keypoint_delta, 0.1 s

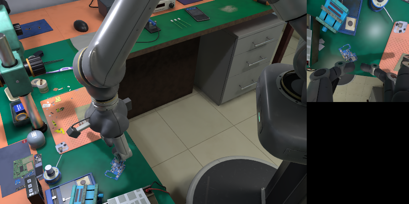R -108 591 429, 0 100 0, -60 0 80, 13, tips 0 -20 158, 30 124 158, 0 17 160, -30 124 158. Camera 635, 0 69 72, 100 -1 0

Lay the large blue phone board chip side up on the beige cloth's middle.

R502494494527500477473500522t500482502i500501499m500517500r500501499
